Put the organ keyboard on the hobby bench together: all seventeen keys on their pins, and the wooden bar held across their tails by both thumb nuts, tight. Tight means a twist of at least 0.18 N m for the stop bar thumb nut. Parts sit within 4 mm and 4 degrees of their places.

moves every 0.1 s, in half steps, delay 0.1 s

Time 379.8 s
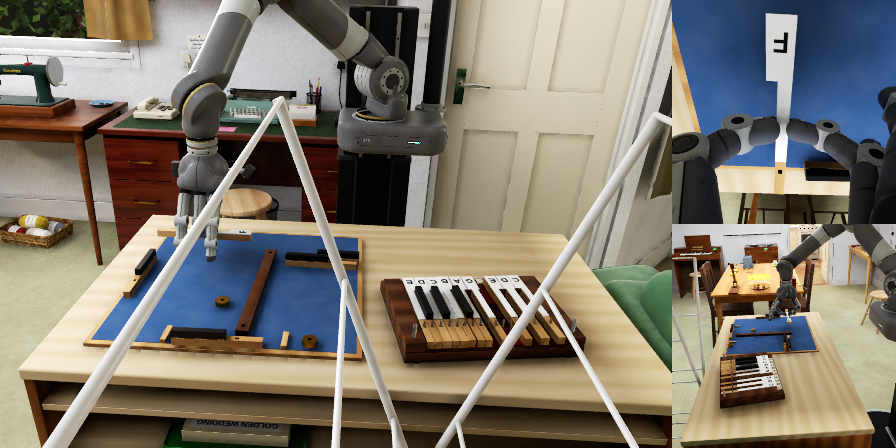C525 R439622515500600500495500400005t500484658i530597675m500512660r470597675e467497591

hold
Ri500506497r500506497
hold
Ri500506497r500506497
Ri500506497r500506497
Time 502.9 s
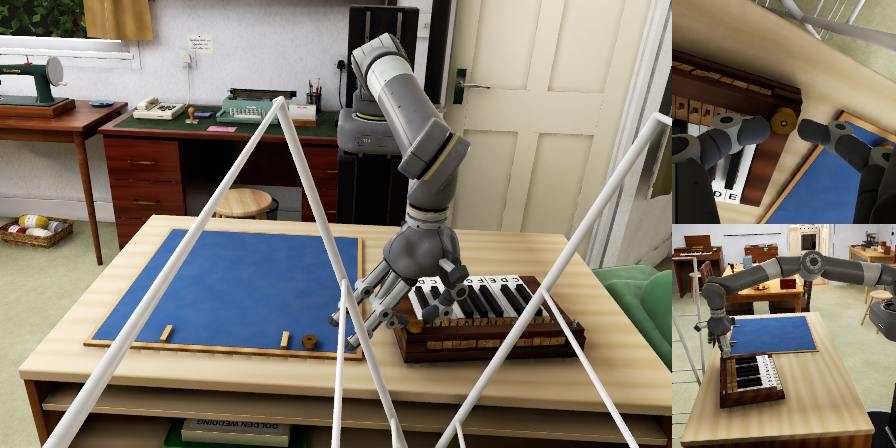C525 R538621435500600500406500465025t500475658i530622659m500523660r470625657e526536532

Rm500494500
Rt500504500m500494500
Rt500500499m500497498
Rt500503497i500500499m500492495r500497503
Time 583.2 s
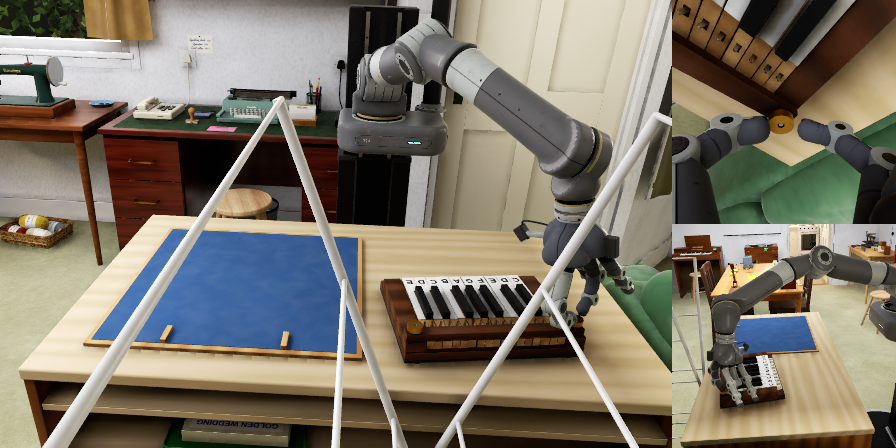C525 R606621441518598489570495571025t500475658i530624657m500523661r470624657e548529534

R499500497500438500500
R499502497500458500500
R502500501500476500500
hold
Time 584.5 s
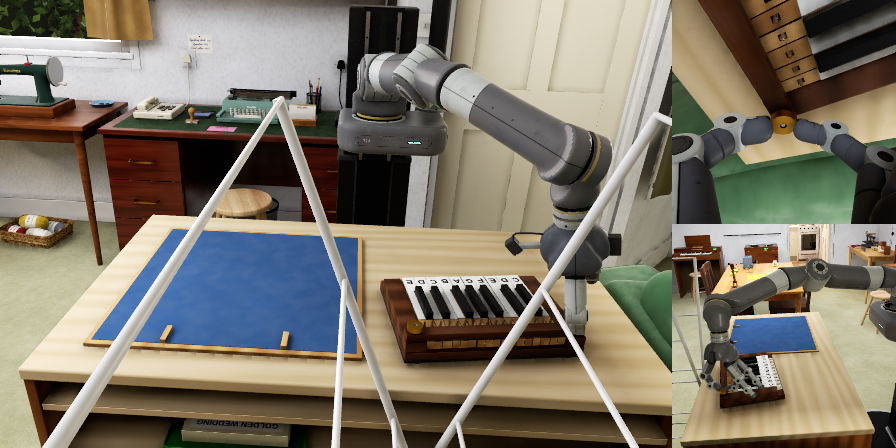C525 R605621441521598497534495594018t500478659i530624657m500519661r470619662e548540531

Rt500509495m500487492r500497503
Ri500492506r500494504
Rt500510496i500492506m500485493r500494504
Ri500492506r500493505
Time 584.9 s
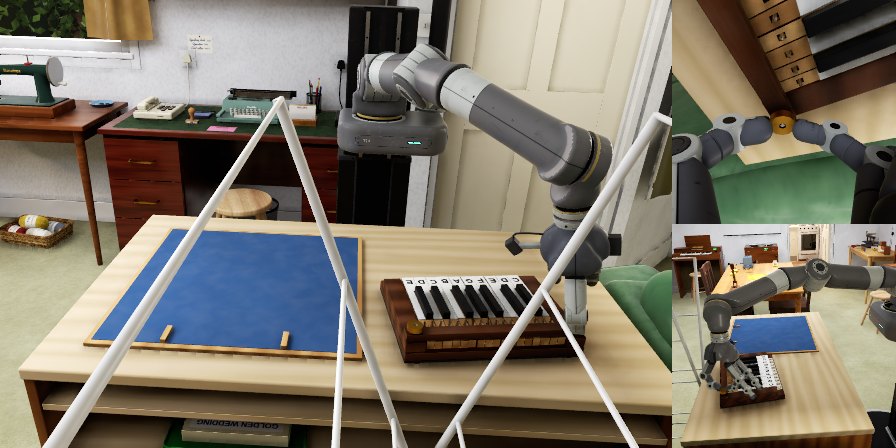C525 R605621441521598497534495594018t500477658i530617663m500518660r470615665e548540531

R500502500500506500500i500492505r500492505
R500502500500516500500t500509495i500492505m500485492r500492505
R502502501500534500500i500492505r500495503
R502502501500556500500i500492505r500495503e490458509
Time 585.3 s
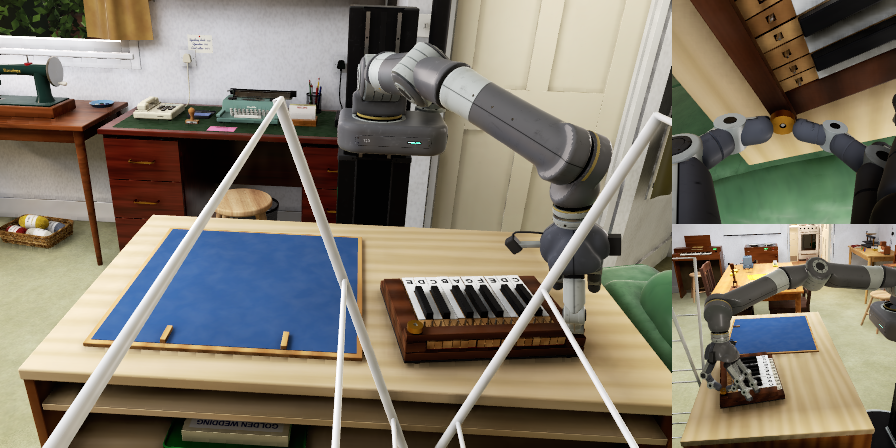C525 R605621441521598496539495592017t500478658i530607670m500518660r470605671e547539531

R501502503500570500500e508444512
R503502503500576500500e530438520
R502502501500580500500e546446525
R502502501500580500500
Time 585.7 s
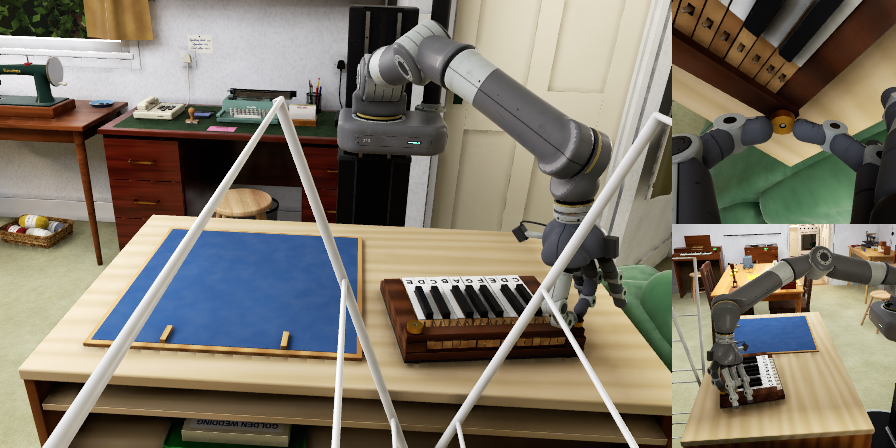C525 R606621441517598486579495562017t500478658i530600674m500518660r470601674e549528534

R502502501500582500500
R502502501500586500500
R502502501502588501500
R503502499502590501500
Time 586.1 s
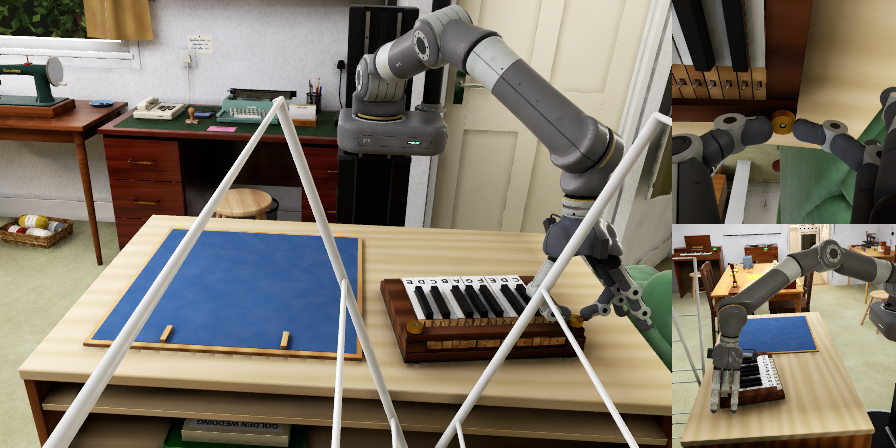C525 R606621441506598479600495502017t500478658i530600675m500518660r470601674e558522538

R503502499500592500500
R503502499500590500500
R501502498500588500500
R501502498499570502500
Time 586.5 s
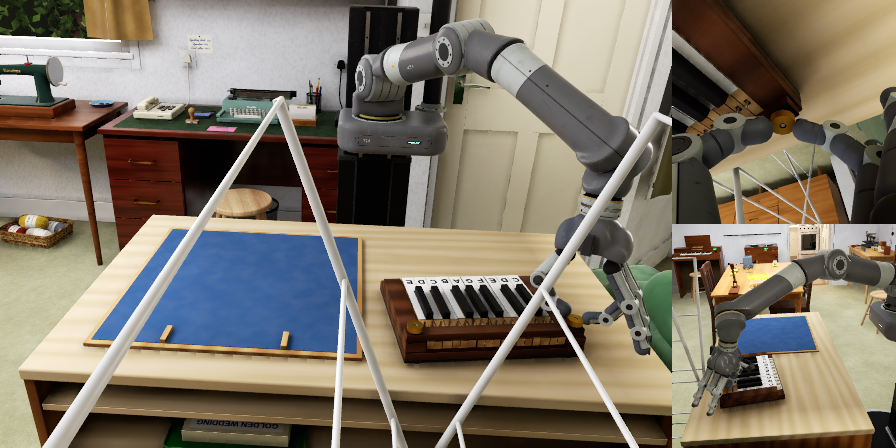C525 R606621441491598481578495437017t500478658i530600675m500518660r470601674e570528540

R500502500499546502500
R500502500500524500500
hold
hold
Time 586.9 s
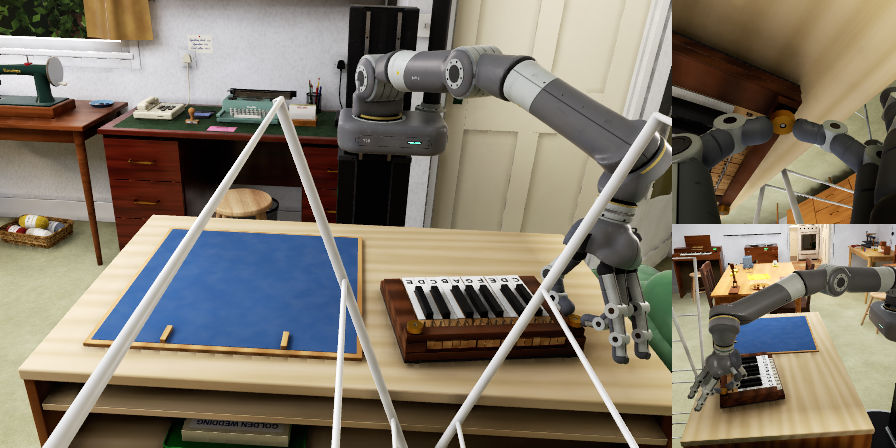C525 R606621441484598486548495412017t500478658i530600675m500518660r470601674e575539539

Rt500508496i500499500
Rt500504498m500493496
Rt500499500i500501500m500500501
Rt500498500i500501500m500502500
Rt500497500m500503500
Rt500496500m500504500
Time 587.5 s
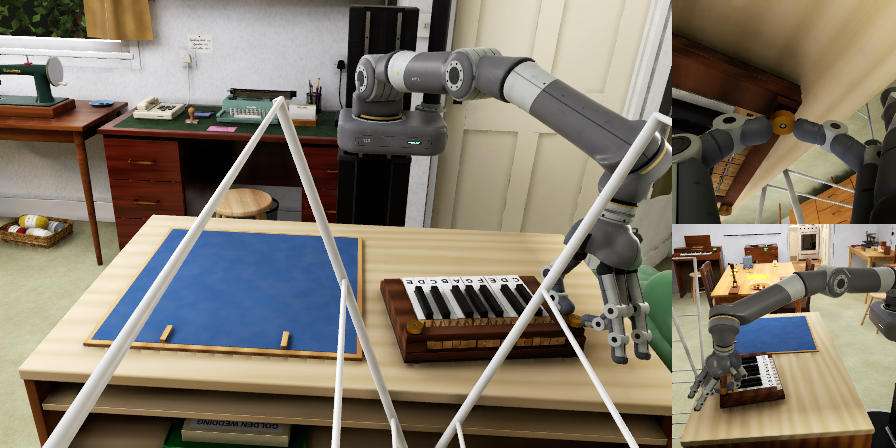C525 R606621441484598486547495412019t500477658i530600675m500519661r470601674e575539539

Rt500498500i500501499m500504500r500502499
Ri500512492m500502500r500512492
Ri500518488r500517488
Ri500519487r500517488
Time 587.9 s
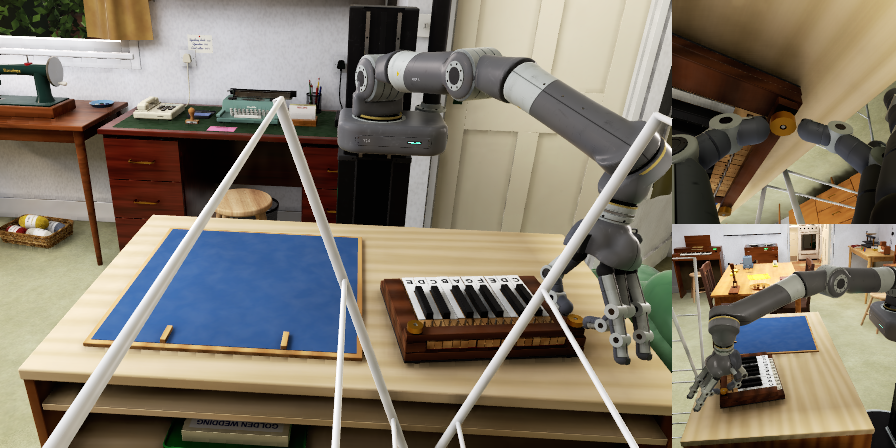C525 R606621441484598486548495412025t500474658i530606671m500523661r470607670e575539539

R500498500i500514490r500513490
R500498500500494500500t500501500i500508493
R500498500500482500500r500504496
R499500502500458500500i500503497
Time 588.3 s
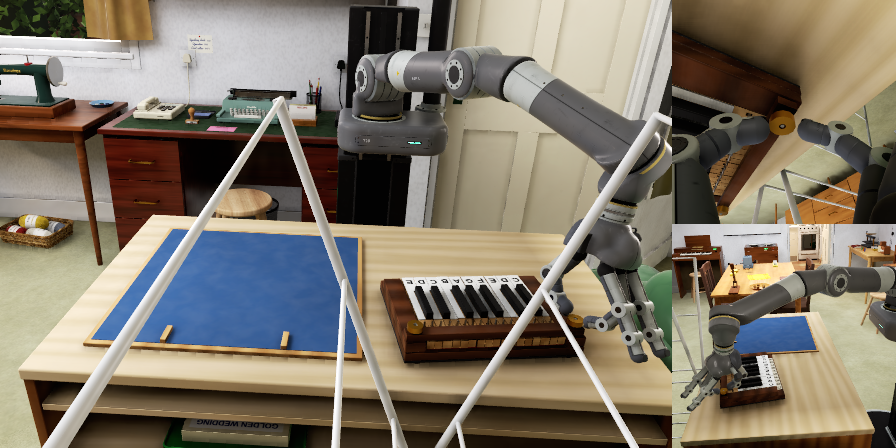C525 R606621441485598485551495414025t500475658i530621660m500523661r470623659e575539539

R498500504500432500500
R497498503500416500500i500505496r500501499
R497498501500410500500i500505496
R497500501501410498500
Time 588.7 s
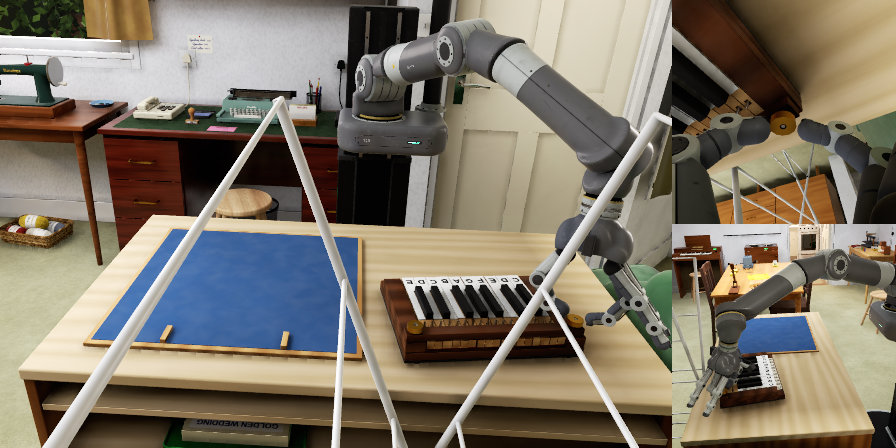C525 R606621441494598479588496453025t500475658i530623659m500523661r470624657e569527540

R497500501501410498500i500501499
R496500500500412500500i500501499
R496500498500414500500
R498500499501418498500i500502498
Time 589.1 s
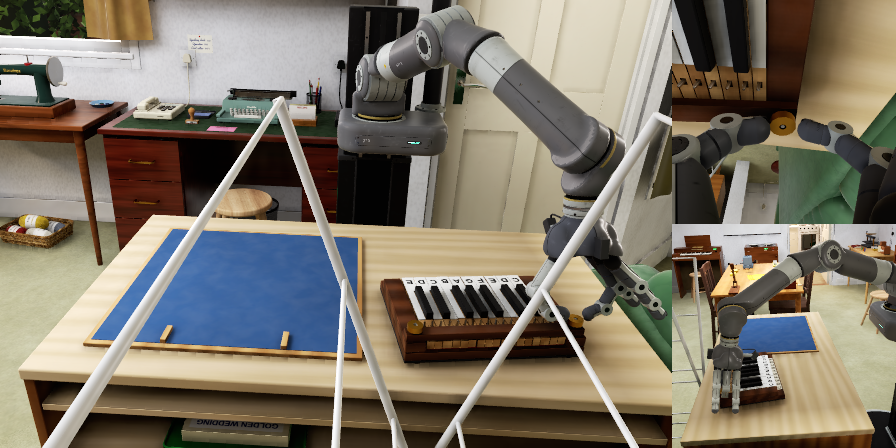C525 R606621441508598481598496520025t500475658i530623658m500523661r470624657e558522538

R498500499501420498500e449536477
R498500499500422500500e449554473
R495500496500424500500e462564477
R498500499501428498500e482564481
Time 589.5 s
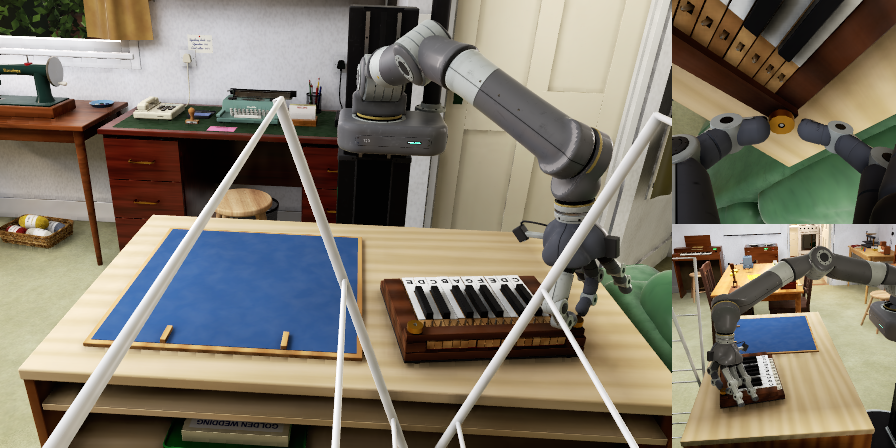C525 R606621441518598489568496573025t500475658i530623659m500523661r470624657e548529534

R498502499501442498500
R498502499500462500500
R502500501500480500500
hold
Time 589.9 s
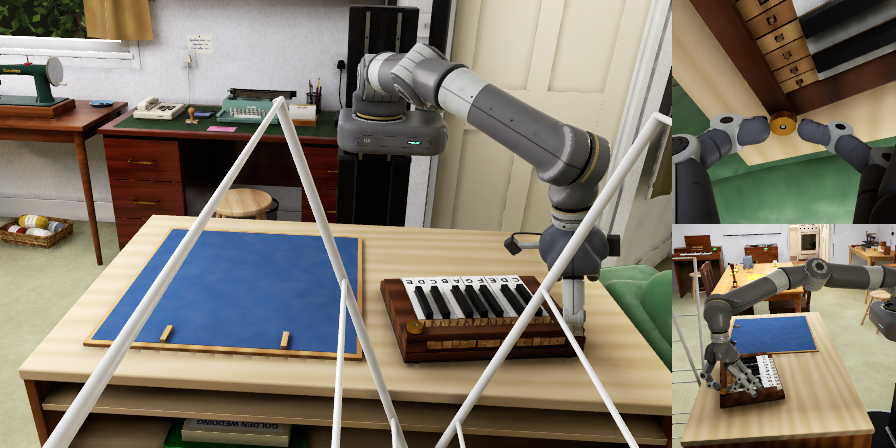C525 R605621441521598497535495593025t500475658i530623659m500523661r470624657e547540531

R500500500
hold
Rt500501500i500502498m500498499
Rt500505500m500494499
hold
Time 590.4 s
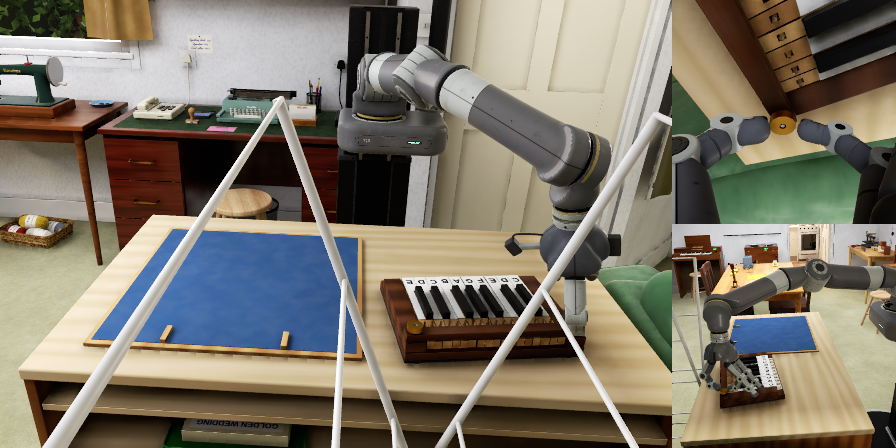C525 R605621441522598498534495594023t500476658i530622659m500522660r470624657e548541531

Rt500504500m500495500
Rt500499500m500499500
R502502501500508500500t500503498i500501499m500494497r500497503
R502502501500518500500t500506496i500497502m500489494r500494505
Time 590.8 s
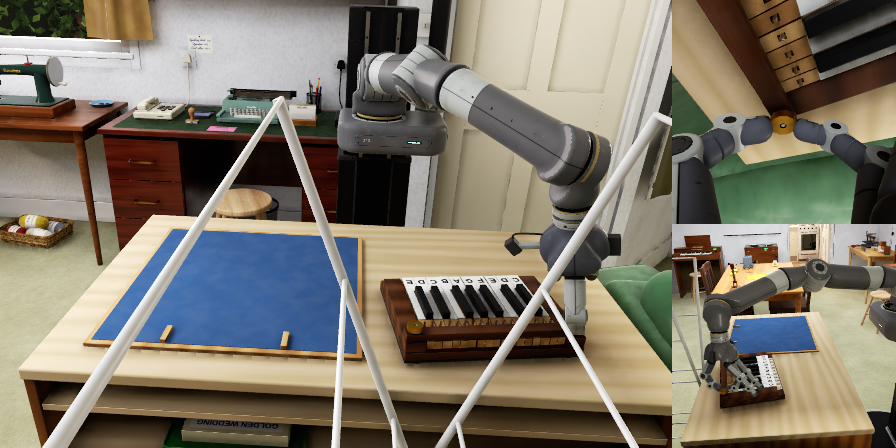C525 R605621441522598497535495593018t500477658i530622660m500519660r470624657e548541531

R501500503500538500500t500508495i500493505m500486492r500492506
R501500503500560500500i500492506r500492506e493448510
R501500503500572500500t500509496i500495503m500485493r500492506e516436518
R503502503500576500500i500498501r500492505e539438522
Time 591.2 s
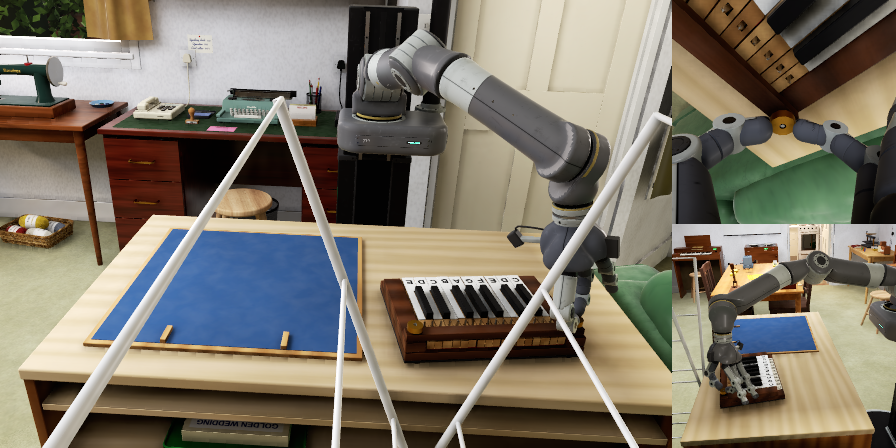C525 R606621441519598490565495576018t500477658i530609669m500518660r470615664e546534532

R502502501500578500500r500492505e549450524
R502502501502582501500i500503498m500485492r500492505
R502502501502584501500r500492504
R502502501499586502500r500492504
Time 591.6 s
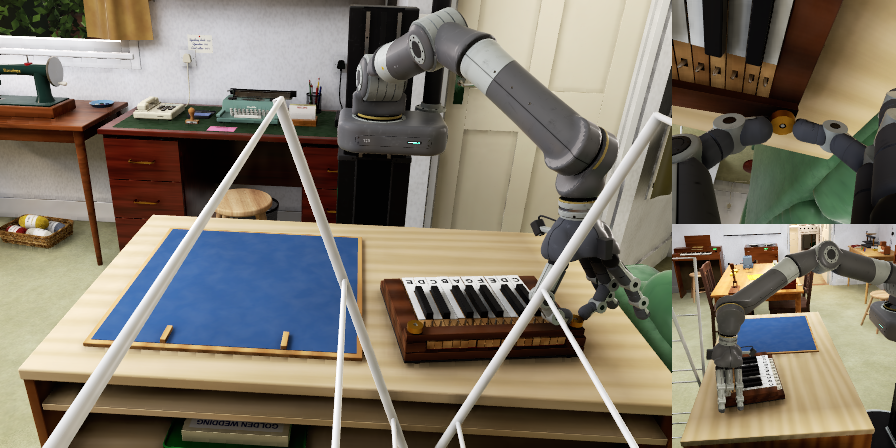C525 R606621441510598482597494524018t500477658i530604673m500518660r470606670e554523537

R502502501499590502500r500493504
R502502501500592500500
R503502499500590500500i500503498r500496503
R503502499500588500500r500496502
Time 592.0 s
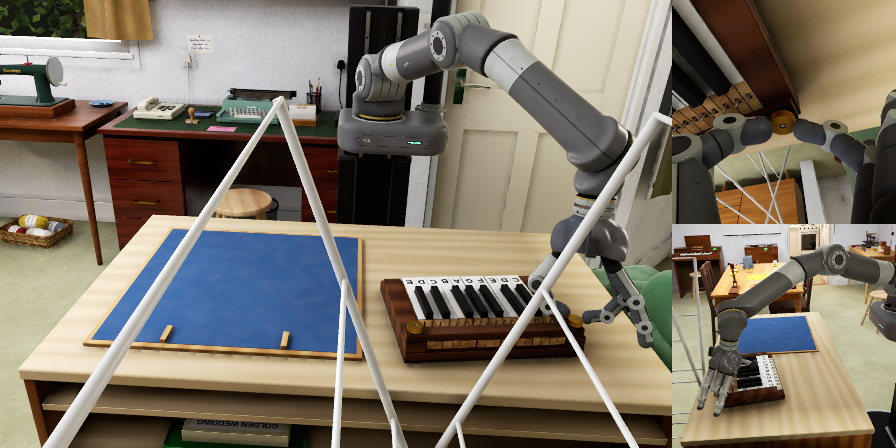C525 R606621441496598479590494456018t500478658i530605672m500518660r470598674e566524540

R503502499499586502500
R503502499499568502500
R500502500500542500500
R500502500500518500500
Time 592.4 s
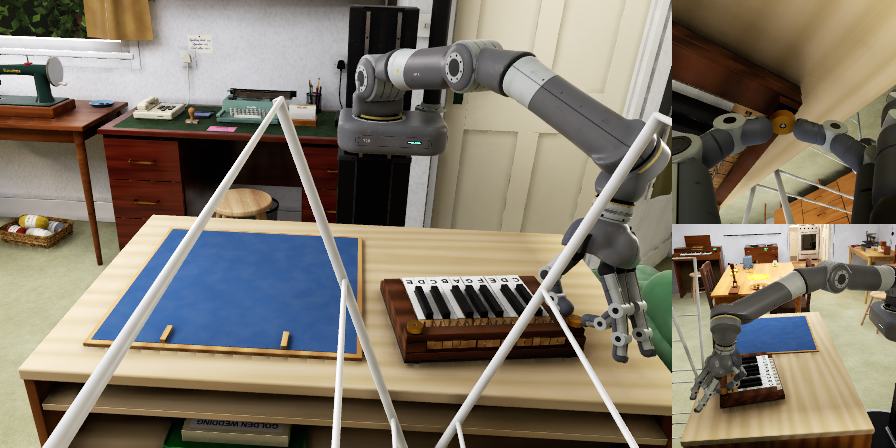C525 R606621441485598485552495415018t500478658i530605672m500518660r470595676e575536540

hold
R502502501500500500500
hold
Rt500508496m500487493
Rt500503498i500501499m500494497
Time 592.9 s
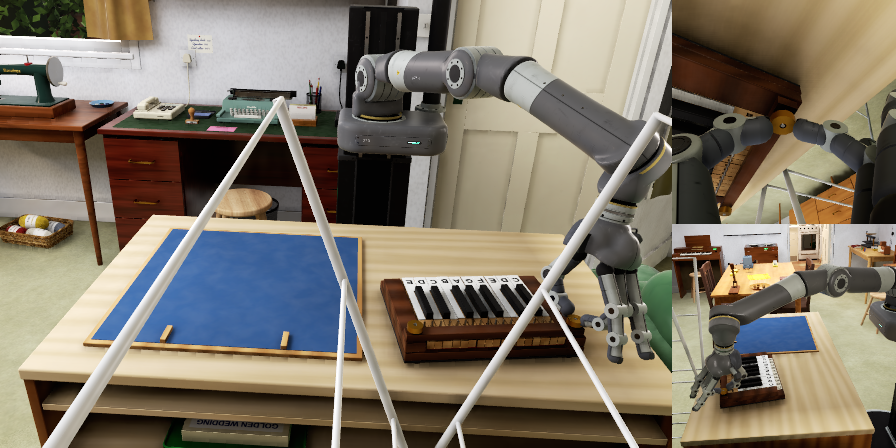C525 R606621441484598485547494412018t500478658i530604673m500518660r470594676e575539539

R500502500t500499500i500501500m500501500
Rt500498500i500501500m500502500
Rt500496500m500504500
R500500500
Ri500502499m500503500r500504498
Rt500501500i500508494r500515492
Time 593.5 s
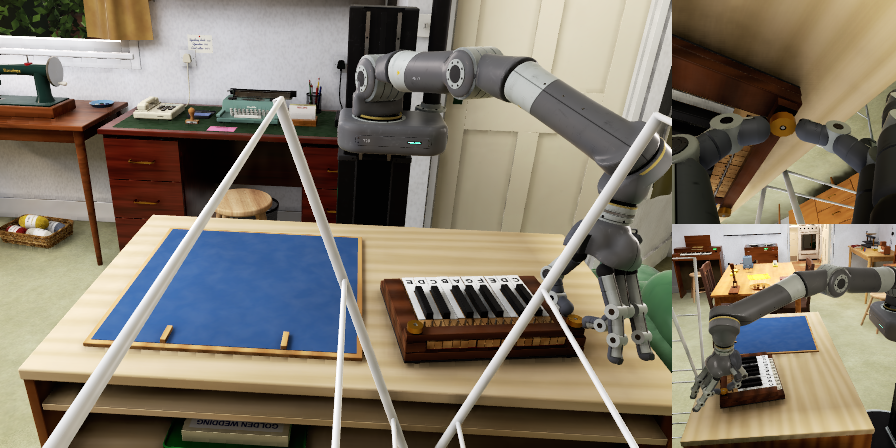C525 R606622441484598486548495412024t500475658i530604673m500522660r470594676e576539539

Rt500501500i500514489r500520489
Ri500511492r500519488
Ri500513490r500514490
R499498502500490500500r500510492
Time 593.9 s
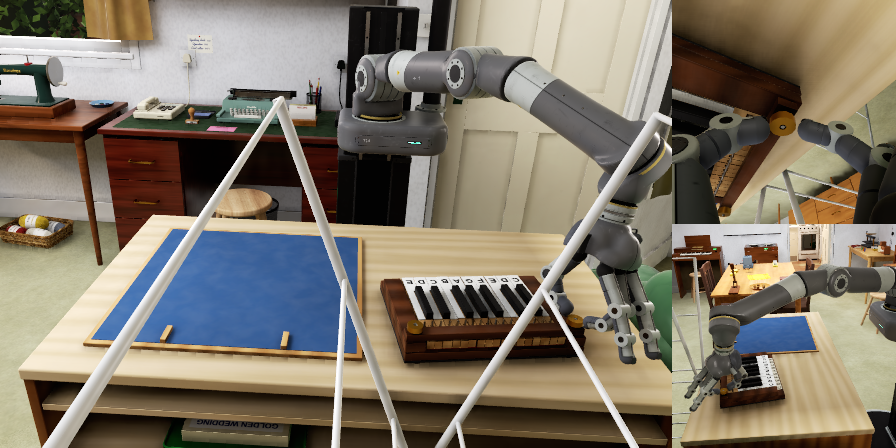C525 R606621441484598485548495412025t500475658i530616664m500523660r470613666e575539539

R499498502500478500500i500505495r500507494
R499498502500454500500
R499500502500428500500i500502498
R497500501500414500500i500503497r500501499
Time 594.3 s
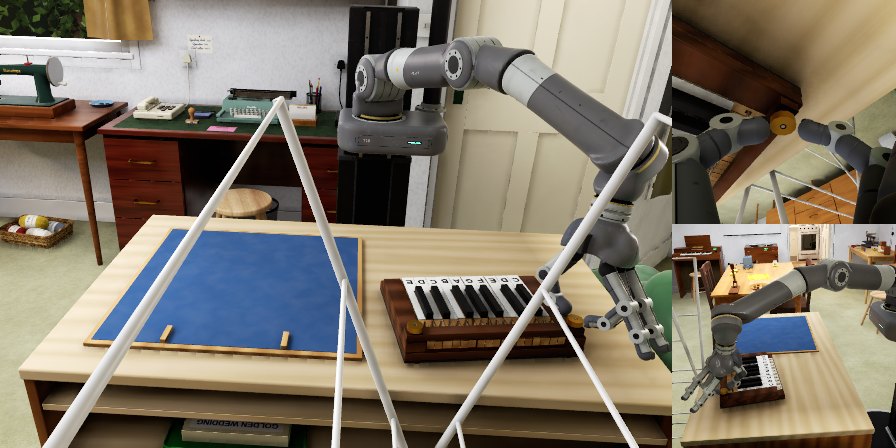C525 R606621441487598483564495423025t500475658i530621660m500523660r470623658e574532540

R497498501500410500500i500503497
R497498501500410500500i500505496
R497498501501410498500
R497500501501412498500i500505496
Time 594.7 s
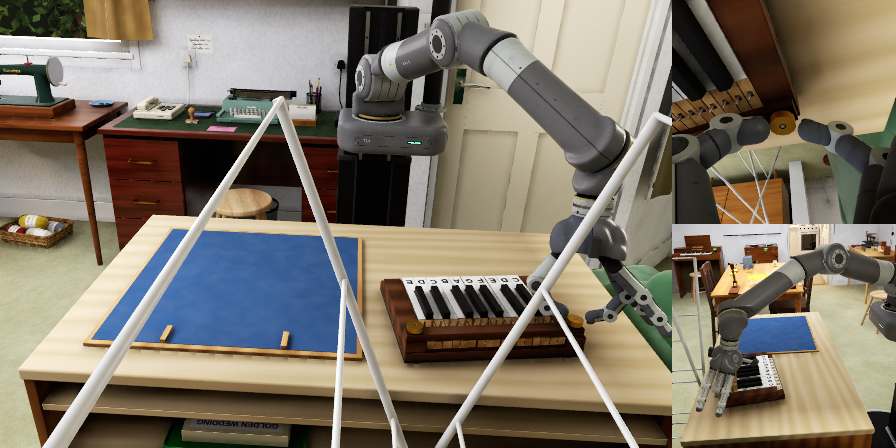C525 R606621441500598478598495481025t500475658i530620661m500523660r470624657e564522540

R496500498500416500500i500504496
R496500498500418500500i500502498
R498500499501420498500e450540474
R498502499501422498500e451556472
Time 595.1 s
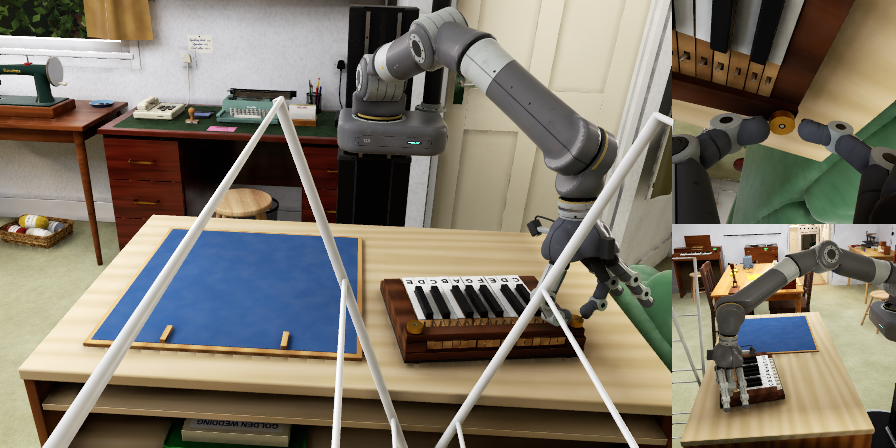C525 R606621441513598483589495546025t500475658i530625657m500523660r470624657e554524537

R497500497500426500500e469562477
R498500499500430500500e487564481
R498500499500446500500
R498502499500464500500e510536493
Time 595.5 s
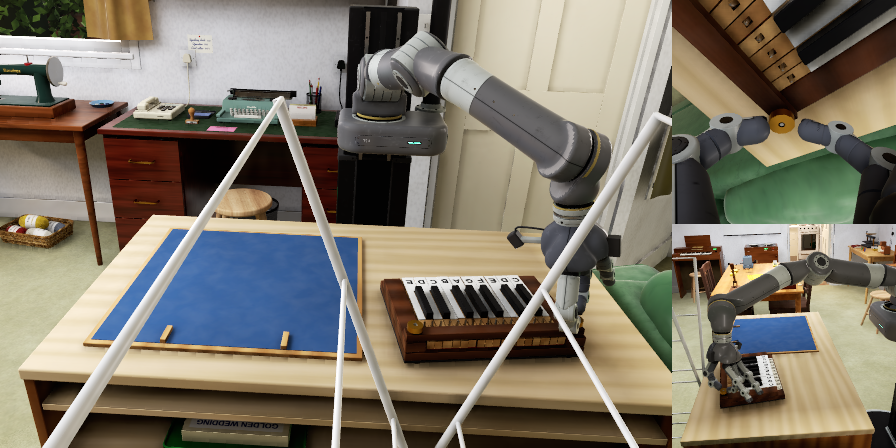C525 R606621441521598494549495587025t500475658i530625656m500523660r470624657e546536532

R502500501500482500500
hold
hold
R500500500t500503500m500496499
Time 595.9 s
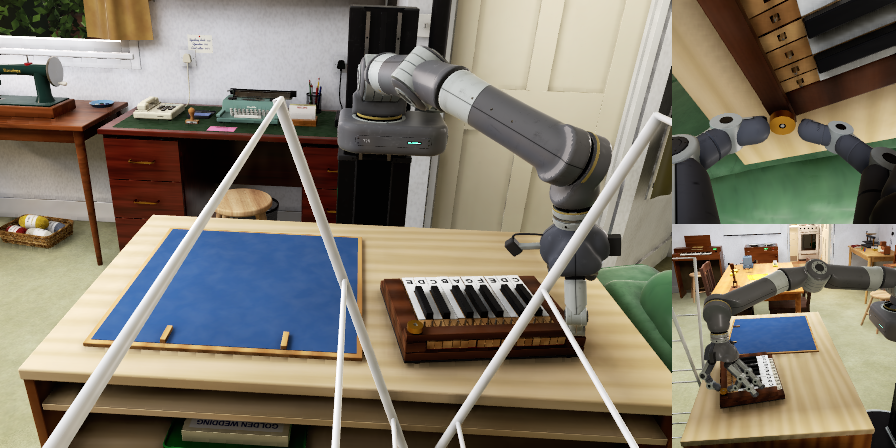C525 R605621441521598498534495594025t500475658i530625656m500523660r470624657e547541531

Rt500505500m500495499
Rm500495500
Rt500499500m500495500
Rt500500499m500499499
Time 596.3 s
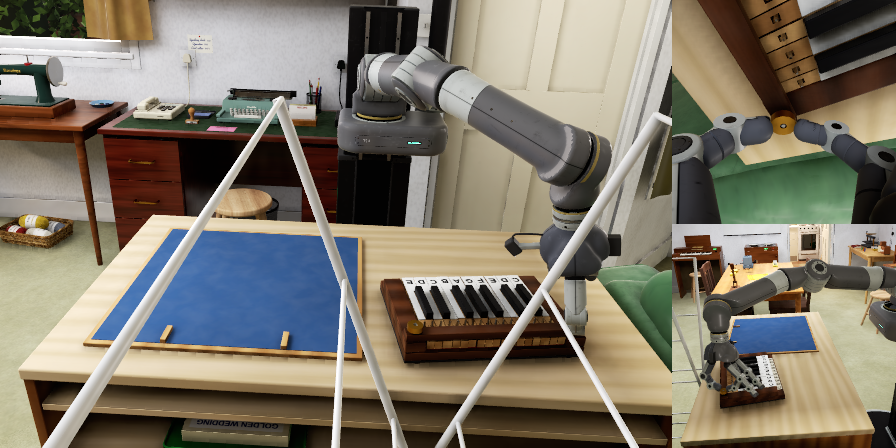C525 R605621441521598498534495594018t500477658i530625656m500518660r470624657e547541531

Rt500503498i500495504m500494497r500497503
Rt500508496i500493506m500489494r500494505
Rt500509496i500493506m500487493r500493506
Rt500510496i500492506m500486493r500492506
Ri500492506r500492506
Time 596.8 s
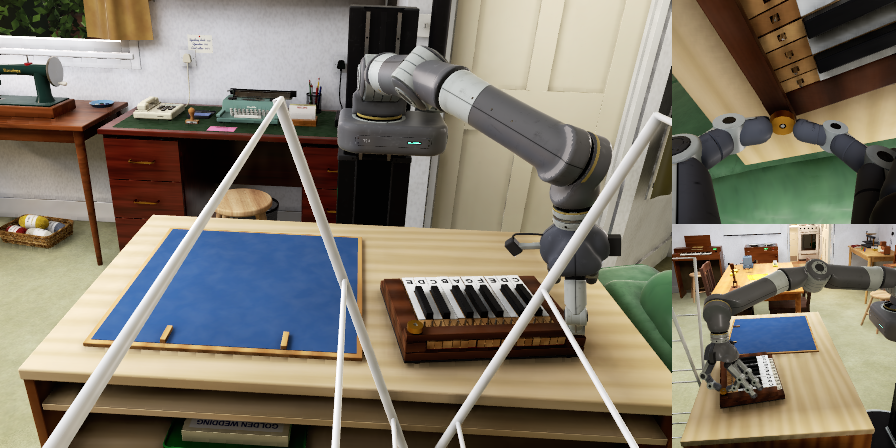C525 R605621441521598498534495594018t500477658i530618662m500519660r470618662e547541531

R500502500i500492506r500492506
R500502500500510500500i500492505m500485492r500492505
R502502501500524500500i500492505r500492505
R502502501500544500500i500492505r500492505e489464506
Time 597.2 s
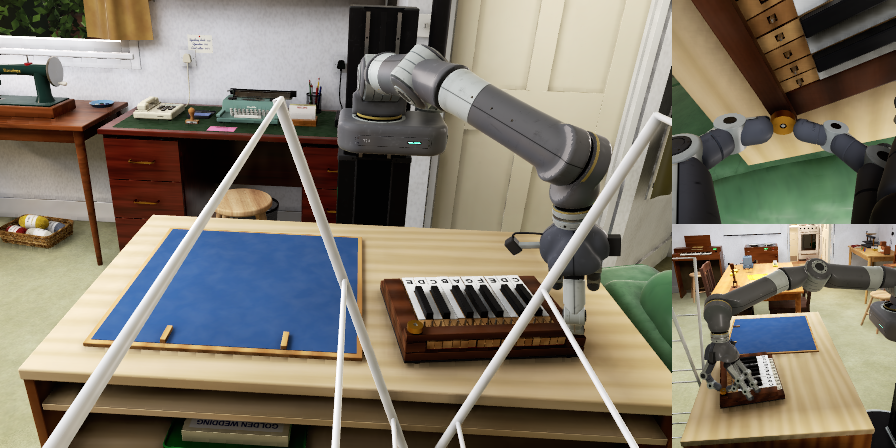C525 R605621441521598496539495592018t500478658i530608669m500519660r470608669e547540531

R503502503500562500500i500492505r500492505e502444510
R503502503502574501500i500493504r500491504e522438519
R503502503502578501500e542442523
R504502502500580500500r500495502e549454524
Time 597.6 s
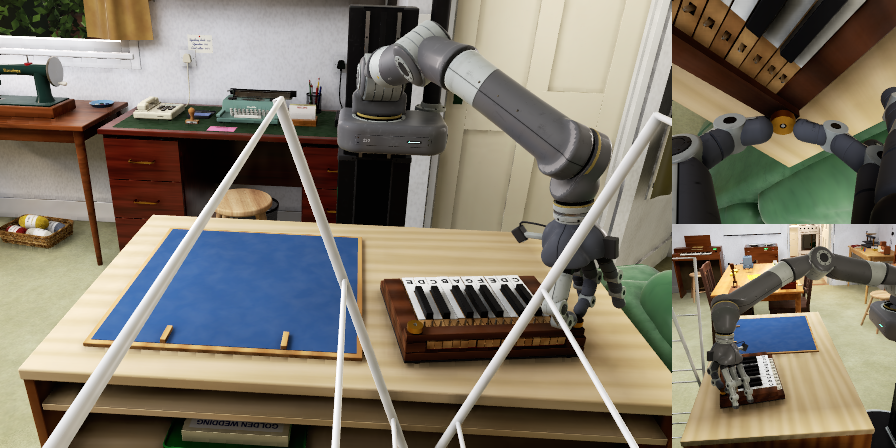C525 R605621441517598487578495562018t500478658i530599675m500519660r470598675e547530533

R504502502500580500500
R504502502500582500500
R502502501500586500500
R503502499500590500500
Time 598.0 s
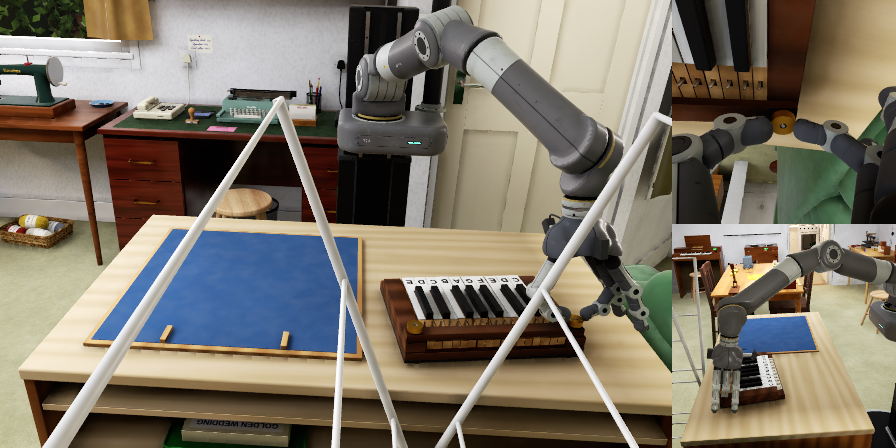C525 R606621441506598479600495504018t500478658i530598675m500519660r470595676e557522538

R503502499500592500500
R503502499500592500500
R503502499500590500500
R503502499500582500500
